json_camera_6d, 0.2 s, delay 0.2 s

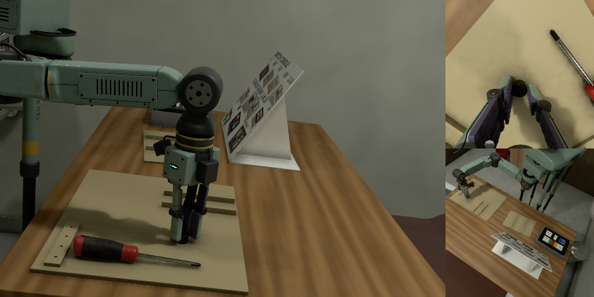R -69 138 956, -14 95 29, -65 13 -75, 22. Base. Camera 454, 14 -95 -29
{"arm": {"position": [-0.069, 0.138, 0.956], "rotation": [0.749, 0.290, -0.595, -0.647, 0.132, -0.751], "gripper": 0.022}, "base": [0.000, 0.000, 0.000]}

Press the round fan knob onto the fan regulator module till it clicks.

{"arm": {"position": [-0.067, 0.129, 0.954], "rotation": [0.749, 0.289, -0.596, -0.648, 0.132, -0.750], "gripper": 0.012}, "base": [0.000, 0.000, 0.000]}
